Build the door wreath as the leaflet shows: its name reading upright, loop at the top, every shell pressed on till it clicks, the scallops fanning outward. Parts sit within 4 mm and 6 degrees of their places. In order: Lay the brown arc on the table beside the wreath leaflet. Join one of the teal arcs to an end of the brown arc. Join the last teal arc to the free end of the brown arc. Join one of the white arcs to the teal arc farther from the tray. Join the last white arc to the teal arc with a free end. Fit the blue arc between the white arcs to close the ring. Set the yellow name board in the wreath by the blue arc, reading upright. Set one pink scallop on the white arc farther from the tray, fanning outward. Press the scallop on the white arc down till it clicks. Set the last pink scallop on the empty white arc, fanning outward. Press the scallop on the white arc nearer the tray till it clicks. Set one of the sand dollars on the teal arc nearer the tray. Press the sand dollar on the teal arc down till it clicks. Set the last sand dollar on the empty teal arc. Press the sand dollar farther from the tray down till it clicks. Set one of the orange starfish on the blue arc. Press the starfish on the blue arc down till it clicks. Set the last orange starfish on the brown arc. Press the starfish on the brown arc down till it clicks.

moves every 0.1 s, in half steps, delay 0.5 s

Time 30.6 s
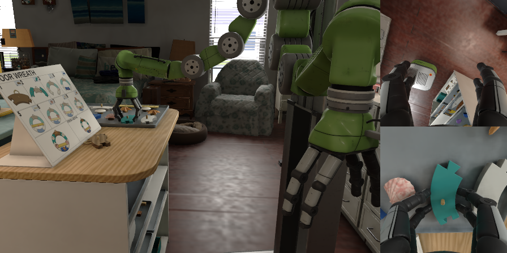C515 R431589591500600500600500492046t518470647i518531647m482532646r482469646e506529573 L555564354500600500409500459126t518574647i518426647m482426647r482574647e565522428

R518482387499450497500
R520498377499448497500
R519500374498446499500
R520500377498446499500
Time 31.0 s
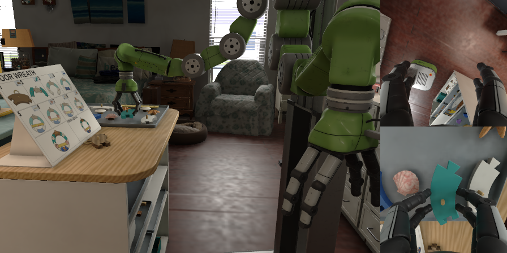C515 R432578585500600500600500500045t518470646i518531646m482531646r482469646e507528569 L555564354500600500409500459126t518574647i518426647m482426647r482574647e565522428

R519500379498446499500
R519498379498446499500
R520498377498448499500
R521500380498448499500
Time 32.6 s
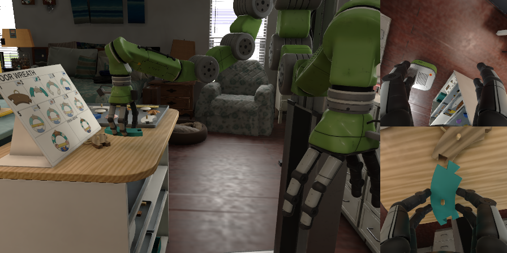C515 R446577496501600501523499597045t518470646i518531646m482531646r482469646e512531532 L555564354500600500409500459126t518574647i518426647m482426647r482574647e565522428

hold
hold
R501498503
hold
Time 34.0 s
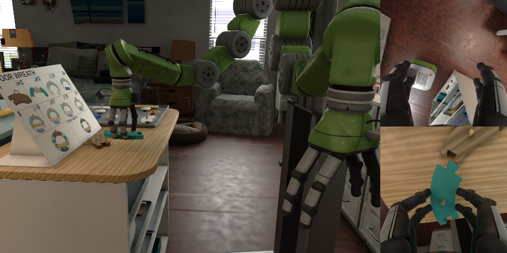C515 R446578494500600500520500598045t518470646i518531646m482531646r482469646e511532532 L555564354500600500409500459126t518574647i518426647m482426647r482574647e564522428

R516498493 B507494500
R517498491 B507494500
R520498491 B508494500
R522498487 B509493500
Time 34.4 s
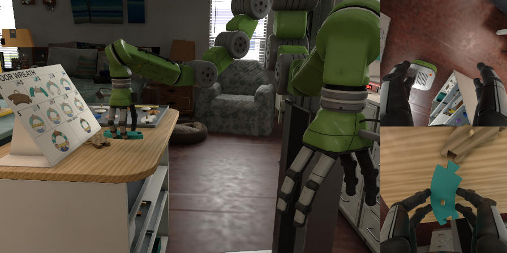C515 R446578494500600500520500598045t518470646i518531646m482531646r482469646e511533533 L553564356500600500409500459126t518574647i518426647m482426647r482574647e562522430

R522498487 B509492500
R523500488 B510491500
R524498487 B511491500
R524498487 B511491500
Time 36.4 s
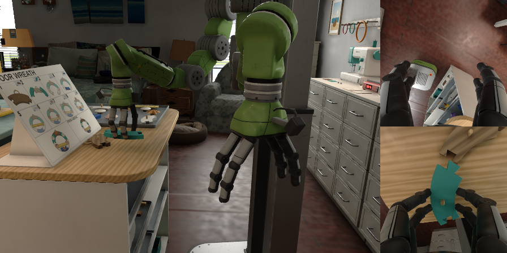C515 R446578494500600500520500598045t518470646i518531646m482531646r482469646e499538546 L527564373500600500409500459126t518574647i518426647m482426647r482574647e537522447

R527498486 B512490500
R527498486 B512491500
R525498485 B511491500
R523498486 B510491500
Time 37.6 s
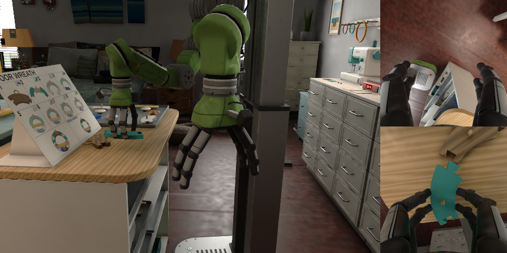C515 R446578495500600500520500598045t518470646i518531646m482531646r482469646e490538554 L512564384500600500409500459126t518574647i518426647m482426647r482574647e521522458

R512498496 B504497500
R509498496 B504497500
R507498497
R504498500 B502498500
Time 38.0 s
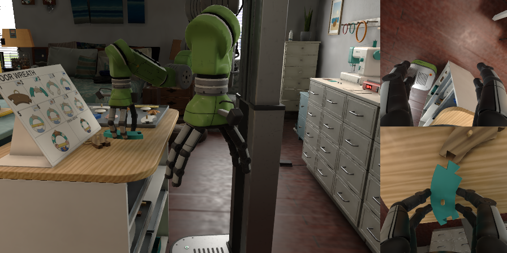C515 R446578495500600500520500598045t518470646i518531646m482531646r482469646e488538555 L508564386500600500409500459126t518574647i518426647m482426647r482574647e518522460

hold
R503498502
hold
hold
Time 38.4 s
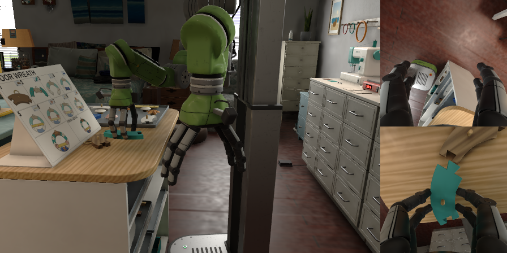C515 R446578494501600500520500598045t518470646i518531646m482531646r482469646e487538556 L507564387500600500409500459126t518574647i518426647m482426647r482574647e516522461

hold
hold
hold
R502510497500498500500
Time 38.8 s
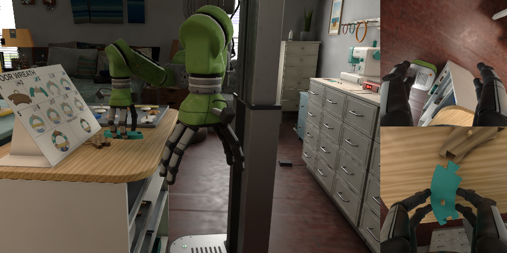C515 R446578495501600500520500598045t518470646i518531646m482531646r482469646e487538556 L506564388500600500409500459126t518574647i518426647m482426647r482574647e516522462

R503520490500494500500
R503524488500494500500
R503520488499494502500
R503512495
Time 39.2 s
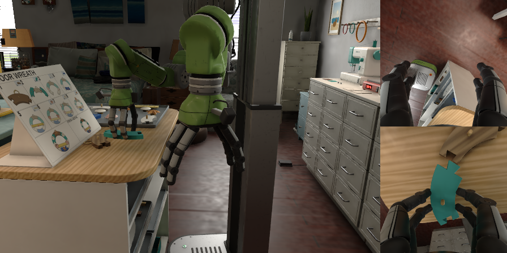C515 R446578495501600500520500598045t518470646i518531646m482531646r482469646e487538556 L506564388500600500409500459126t518574647i518426647m482426647r482574647e516522462

hold
hold
hold
hold
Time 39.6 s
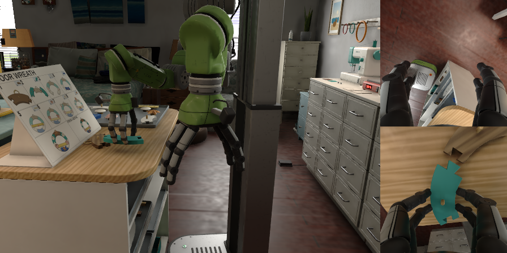C515 R446583492501600501516499599045t518470646i518531646m482531646r482469646e486538555 L506564388500600500409500459126t518574647i518426647m482426647r482574647e516522462

hold
hold
hold
hold
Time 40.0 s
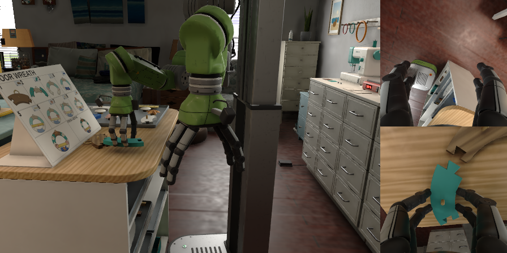C515 R447583492500600500516500599045t518470646i518531646m482531646r482469646e487539555 L506564388500600500409500459126t518574647i518426647m482426647r482574647e516522462

R491500511
R481504519
R479504523
R480504521
R487506513
R496508507
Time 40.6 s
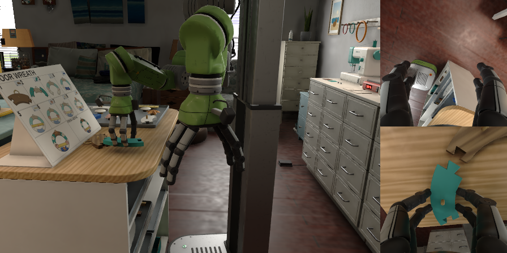C515 R446583492500600500516500599045t518470646i518531646m482531646r482469646e486539555 L506564388500600500409500459126t518574647i518426647m482426647r482574647e516522462

R501512503
R501518503
R501520503
R502518504
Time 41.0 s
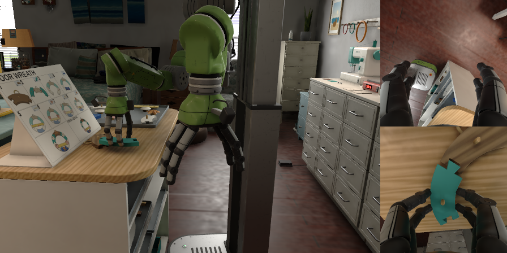C515 R441585496500600500516500599045t518470646i518531646m482531646r482469646e485540557 L506564388500600500409500459126t518574647i518426647m482426647r482574647e516522462

R502510504
R502502501
R502500501
hold
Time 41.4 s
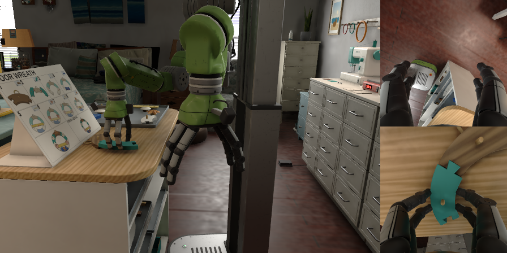C515 R441589496500600500516500599045t518470646i518531646m482531646r482469646e485540558 L506564388500600500409500459126t518574647i518426647m482426647r482574647e516522462

Rt500507499i500488498m500488498r500511498
Rt500502499i500496499m500496499r500504499
Rt500499500i500501500m500501500r500499500
Rt500499500i500501500m500501500r500499500
Rt500498500i500502500m500502500r500498500
Rt500498500i500502500m500502500r500498500
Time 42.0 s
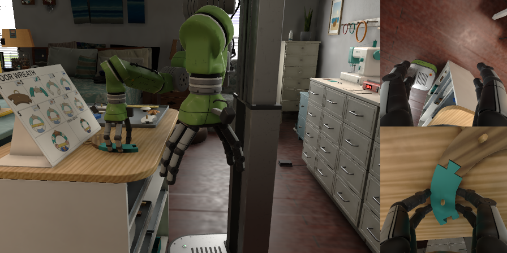C515 R441590496500600500516500599048t518469646i518532647m482533646r482468646e485541558 L506564388500600500409500459126t518574647i518426647m482426647r482574647e516522462

Rt500495500i500505500m500505500r500495500
hold
Ri500503500m500503500
Rt500498500
R502494504
R501472505
R499448509500504500500
R493432531500510500500
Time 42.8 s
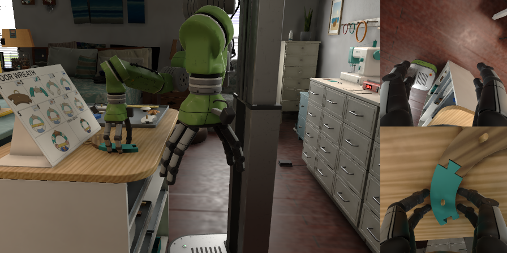C515 R441590496500600500516500599058t518464646i518537647m482537646r482463646e486541558 L506564388500600500409500459126t518574647i518426647m482426647r482574647e516522462

R485430556501518498500
R476452586501528498500
R470478608501536498500
R468494620501540498500
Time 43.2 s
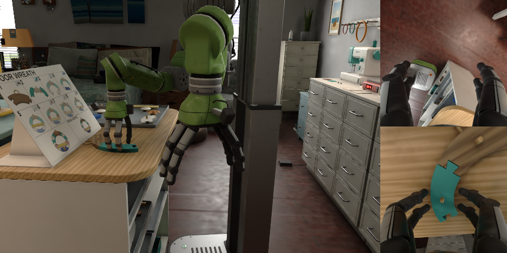C515 R441585497500600500517500599059t518462646i518537647m482537646r482463646e485540558 L506564388500600500409500459126t518574647i518426647m482426647r482574647e516522462

R466498622501540498500
R468500620503540499500
R466500619503542499500
R465502621502542501500
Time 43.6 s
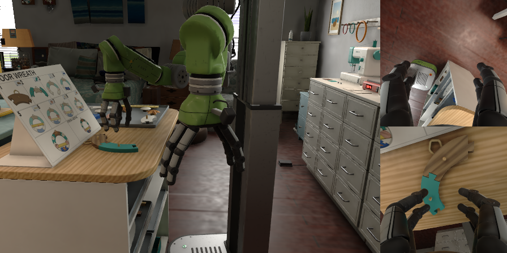C515 R436574513500600499535501594059t518462646i518537647m482537646r482462646e486539567 L506564388500600500409500459126t518574647i518426647m482426647r482574647e516522462

R465500621502540501500
R460500621503542499500
R453500617503542499500
R447502613502542501500
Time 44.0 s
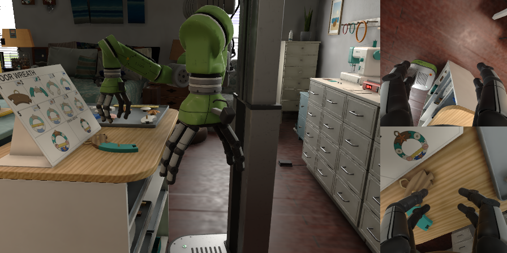C515 R428574539501600499562500579059t518462646i518537647m482537646r482462646e488539579 L506564388500600500409500459126t518574647i518426647m482426647r482574647e516522462

R440500608502542501500
R427500603502544501500
R417500592502544501500
R404498578502542501500
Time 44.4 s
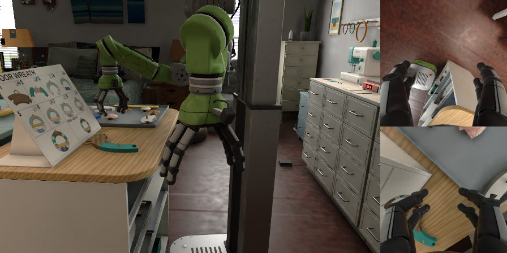C515 R419574564501600499583500556059t518462646i518537647m482537646r482462646e487539586 L507564388500600500409500459126t518574647i518426647m482426647r482574647e516522462

R394498560502540501500
R385498543501536503500
R384498531501532503500
R388500524502530504500
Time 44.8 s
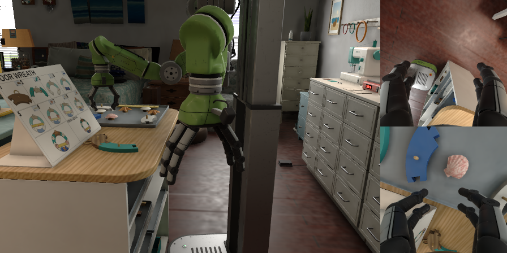C515 R403575585501600499596499528059t518462646i518537647m482537646r482462646e476536591 L506564388500600500409500459126t518574647i518426647m482426647r482574647e516522461

R400508519501526505500
R428518515501520505500
R454524510500514504500
R480516507
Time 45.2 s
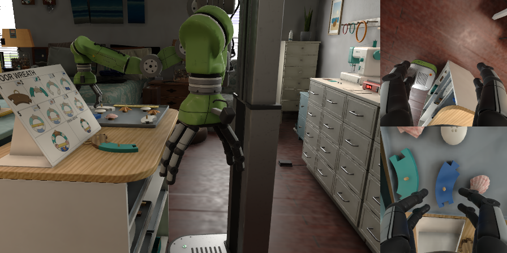C515 R379575594502600499600498501059t518462646i518537647m482537646r482462646e454527594 L506564388500600500409500459126t518574647i518426647m482426647r482574647e516522462

R495504504
hold
R502500501
hold
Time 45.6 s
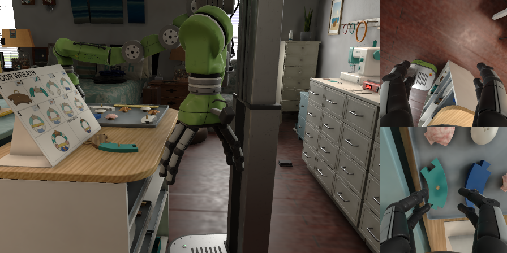C515 R363579597502600499599498486059t518462646i518537647m482537646r482462646e439514595 L506564388500600500409500459126t518574647i518426647m482426647r482574647e516522462

hold
hold
hold
hold
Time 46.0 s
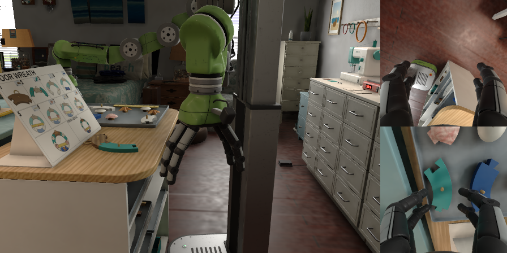C515 R362579597500600499599500485059t518462646i518537647m482537646r482462646e439513596 L507564388500600500409500459126t518574647i518426647m482426647r482574647e516522462

hold
R504514500
R506532501
R506536501
R503530502
R503518502
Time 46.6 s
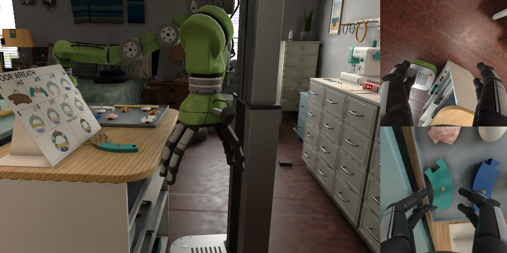C515 R362579597500600499599500485059t518462646i518537647m482537646r482462646e439513596 L506564388500600500409500459126t518574647i518426647m482426647r482574647e516522462

R506504501
R512498500
R514498499
R512498500
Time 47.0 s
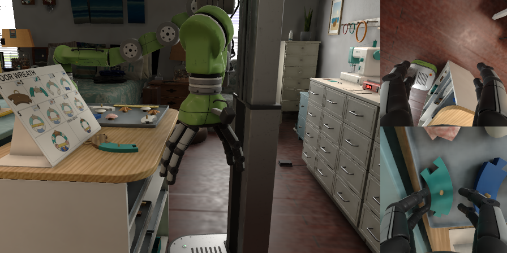C515 R362586597501600499599499485059t518462646i518537647m482537646r482462646e439514595 L506564388500600500409500459126t518574647i518426647m482426647r482574647e516522462

R506500501
R502502501
R499504502t500501500
R499506502
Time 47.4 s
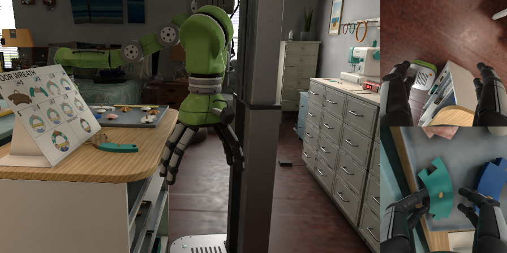C515 R364587597500600499599500485059t518462646i518537647m482537646r482462646e441517595 L506564388500600500409500459126t518574647i518426647m482426647r482574647e516522462

R501506503i500497500m500497500
Rt500499500i500495500m500495500
R503500502
R502500501i500495500m500495500
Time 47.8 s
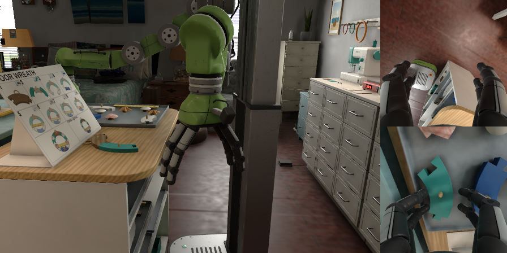C515 R364587597500600499599500485059t518462646i518537647m482537646r482462646e441517595 L506564388500600500409500459126t518574647i518426647m482426647r482574647e516522462

R502502501i500495500m500495500
Ri500495500m500495500
Ri500495500m500495500
Ri500495500m500495500
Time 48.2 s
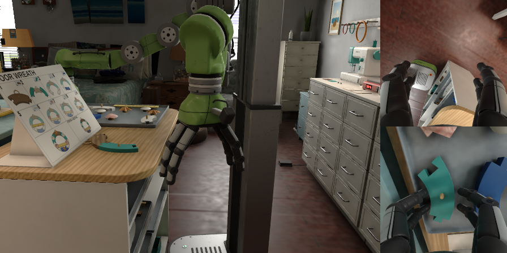C515 R364589597500600499599500485056t518462646i518534647m482534646r482462646e440516595 L506564388500600500409500459126t518574647i518426647m482426647r482574647e516522462

Ri500495500m500495500
Ri500495500m500501500
Rt500501500i500499500m500499500r500501500
Rt500505499i500494498m500493498r500507499
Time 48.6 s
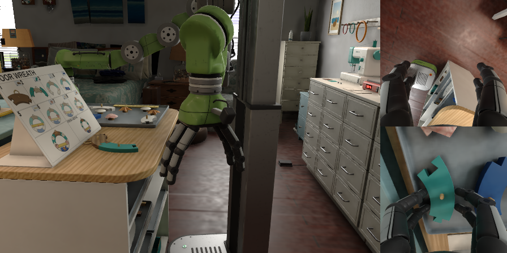C515 R364589597500600499599500485051t518462646i518528647m482529646r482462646e440516595 L506564388500600500409500459126t518574647i518426647m482426647r482574647e516522462

Rt500510498i500488496m500487496r500513498
Rt500512498i500484495m500484495r500517497
Rm500485496
Rt500510499
hold
Rr500515498
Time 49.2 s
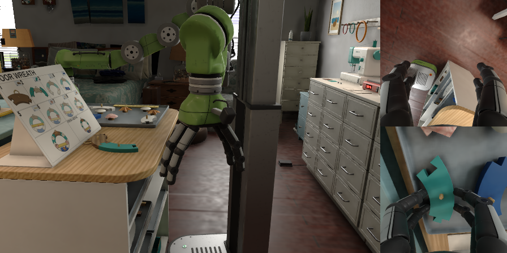C515 R364589597500600499599500485046t518463646i518524646m482526646r482463646e440516595 L506564388500600500409500459126t518574647i518426647m482426647r482574647e516522462

Ri500486496
R504498500
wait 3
R506470501500504500500
R510442499500510500500
R526430495500532500500
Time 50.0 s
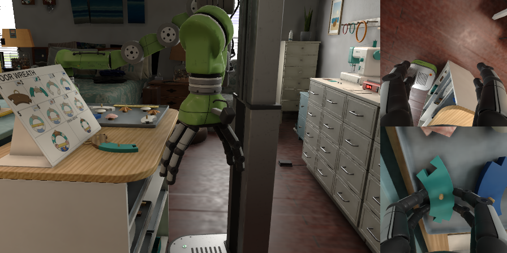C515 R364589597500600499599500485045t518463646i518524646m482526646r482464646e440516595 L506564388500600500409500459126t518574647i518426647m482426647r482574647e516522462

R543434491500556500500
R557458487501572498500
R562484486499582497500
R565500485499586497500
R565502485499588497500
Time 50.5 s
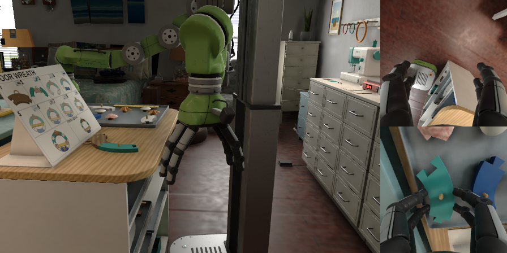C515 R365581596500600499598500479045t518463646i518524646m482526646r482464646e444519595 L506564388500600500409500459126t518574647i518426647m482426647r482574647e516522462

R564500482498588499500
R562500481498588499500
R562500479499588497500
R558500477499588497500
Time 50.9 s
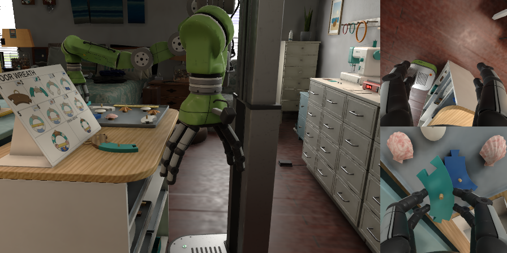C515 R377574594499600500573501431045t518463646i518524646m482526646r482464646e455525593 L507564388500600500409500459126t518574647i518426647m482426647r482574647e516522461

R556500473498586499500e546506493
R555500470498586499500
R553500466498588499500
R549500464499588497500
